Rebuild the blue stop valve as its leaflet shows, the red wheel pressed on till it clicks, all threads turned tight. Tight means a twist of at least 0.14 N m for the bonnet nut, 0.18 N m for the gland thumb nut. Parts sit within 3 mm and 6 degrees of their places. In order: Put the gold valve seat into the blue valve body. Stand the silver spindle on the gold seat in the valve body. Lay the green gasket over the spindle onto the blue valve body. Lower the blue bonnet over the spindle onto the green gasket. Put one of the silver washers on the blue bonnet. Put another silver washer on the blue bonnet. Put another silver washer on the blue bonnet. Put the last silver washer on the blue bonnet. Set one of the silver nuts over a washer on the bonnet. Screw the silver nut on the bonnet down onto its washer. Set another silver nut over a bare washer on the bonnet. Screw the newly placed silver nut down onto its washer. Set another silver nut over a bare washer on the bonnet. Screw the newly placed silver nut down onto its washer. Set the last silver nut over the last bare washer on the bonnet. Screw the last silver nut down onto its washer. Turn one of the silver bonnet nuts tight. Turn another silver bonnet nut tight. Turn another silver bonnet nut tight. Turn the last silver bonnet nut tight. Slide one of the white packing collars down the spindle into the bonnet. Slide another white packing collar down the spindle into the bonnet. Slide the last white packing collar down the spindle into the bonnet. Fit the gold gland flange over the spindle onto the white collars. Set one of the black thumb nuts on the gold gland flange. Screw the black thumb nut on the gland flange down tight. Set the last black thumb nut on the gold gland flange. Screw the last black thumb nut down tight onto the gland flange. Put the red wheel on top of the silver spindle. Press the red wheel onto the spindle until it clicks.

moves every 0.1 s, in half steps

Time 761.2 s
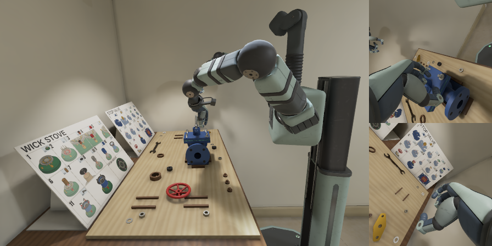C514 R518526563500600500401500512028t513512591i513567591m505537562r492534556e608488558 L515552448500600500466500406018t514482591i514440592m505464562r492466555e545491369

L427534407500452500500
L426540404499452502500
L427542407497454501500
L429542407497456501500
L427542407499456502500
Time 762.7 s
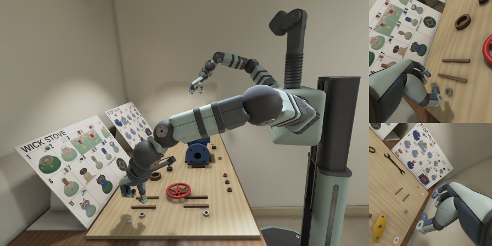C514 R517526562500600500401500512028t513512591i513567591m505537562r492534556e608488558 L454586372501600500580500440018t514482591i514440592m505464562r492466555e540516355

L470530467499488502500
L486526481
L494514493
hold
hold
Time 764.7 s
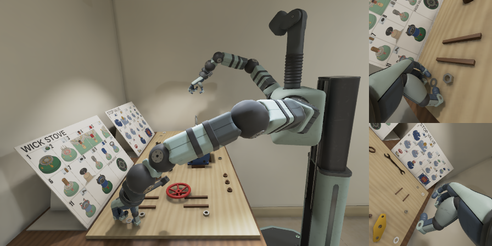C514 R518526562500600500401500512028t513512591i513567591m505537562r492534556e608488558 L450598367500600500583500444018t514482591i514440592m505464562r492466555e536524358

L502502501
L504504501
L502498501i499499500
hold
hold
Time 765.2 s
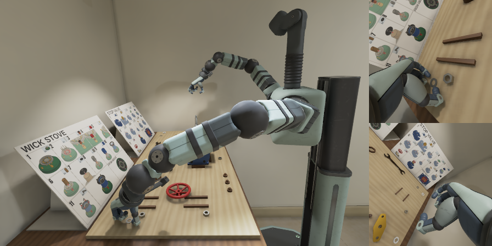C514 R517526562500600500401500512028t513512591i513567591m505537562r492534556e608488558 L450598367500600500583500444018t514482591i514440591m505464562r492466555e535524358

L504498501
hold
Li500499500
Lt500499500i499500500
Lt500495500i500504500
hold
Li500505500
Li500505500
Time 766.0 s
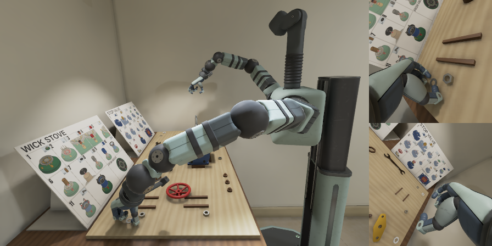C514 R517526562500600500401500512028t513512591i513567591m505537562r492534556e608488558 L450598367500600500583500444012t514478591i514443591m505464562r492466555e535524358

Li500505500
Lt500498499i500505500
Lt501497499i501505500
Lt501497500i501505500
Lt500501500i500501500
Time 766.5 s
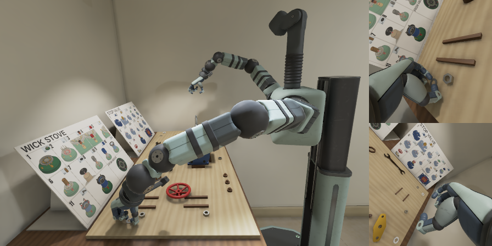C514 R518526562500600500401500512028t513512591i513567591m505537562r492534556e608487558 L450598367500600500583500444007t515476591i515449592m505464562r492466555e535524358

Lt500498498i500503498m500500499r500500499
Lt500497498m500500497r500500497
Lt500495498i501504498
L502500501m500500497
Li501505498m500500497r500500498
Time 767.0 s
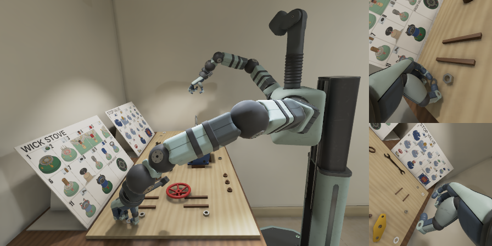C514 R518526562500600500401500512028t513512591i513567591m505537562r492534556e608488558 L450598367500600500583500444007t515475590i515449592m505464559r492466552e535524358

Lr500500498
hold
Lm500500497r500500498
hold
hold
L504484500m500499499r500499499
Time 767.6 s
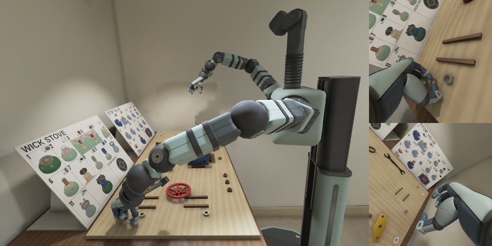C514 R518526562500600500401500512028t513512591i513567591m505537562r492534556e608488558 L450598367500600500583500444007t515475590i515449592m505464555r492466549e535524358

L504468501
L506454507
L513448520
L526452549500504500500
L541458576500508500500
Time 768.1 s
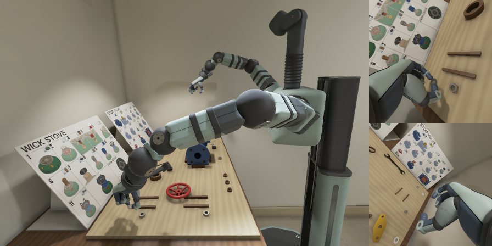C514 R518526562500600500401500512028t513512591i513567591m505537562r492534556e608487558 L452587372500600500582500443007t514475591i515449592m505463554r492465549e539516356

L550460595500508500500
L555458606501508498500
L556456608501510498500e513474501
L556456608500510500500
L554456608500510500500
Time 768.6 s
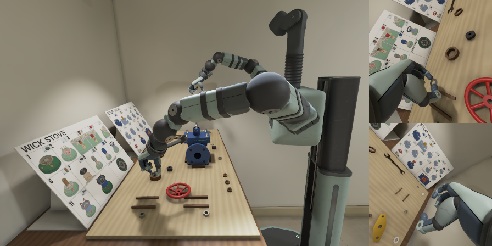C514 R518526562500600500401500512028t513512591i513567591m505537562r492534556e608488558 L466576401500600500577500437007t514475591i515449592m505463554r492465549e544508354

L554456608500510500500
L554458608500508500500
L555458606500508500500
L555456606501510498500
L555456606501510498500e486464551
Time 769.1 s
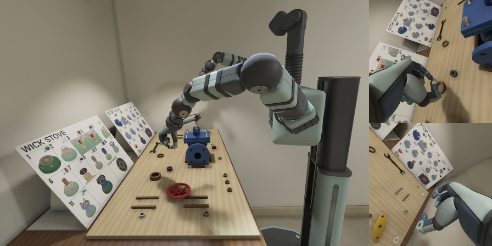C514 R518526562500600500401500512028t513512591i513567591m505537562r492534556e608488558 L480565430500600500571500430007t514475591i515449592m505463554r492465549e543497364

L553458605502510501500
L550462602502508501500
L543474586500506500500
L535490568500506500500
L521508545
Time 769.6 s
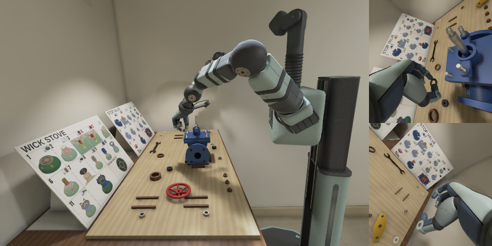C514 R518526563500600500401500512028t513512591i513567591m505537562r492534556e608487558 L493557456500600499566500425007t514475591i515449592m505463554r492465549e541488378

L509520525
L505516509
hold
hold
hold
